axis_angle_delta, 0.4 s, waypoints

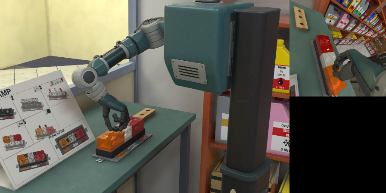R 419 -10 90, 0 1 -100, -58 -82 0, 20, tips 15 29 125, 24 65 126, 7 64 126, -10 40 66, -21 40 59. Base. Camera -527 954 636, 61 -73 -30, -77 -64 0

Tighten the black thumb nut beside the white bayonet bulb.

position: 0.2 -0.2 -0.1; rotation: -0.01 -0.01 -1.00 39.8; gripper: 0.3; thumb: 0.2 1.5 -0.6; index: -0.2 -0.8 -0.3; middle: -0.1 -0.7 -0.4; ring: 0.0 0.0 -0.5; little: 0.1 0.0 -0.3
base: 0.0 0.0 0.0
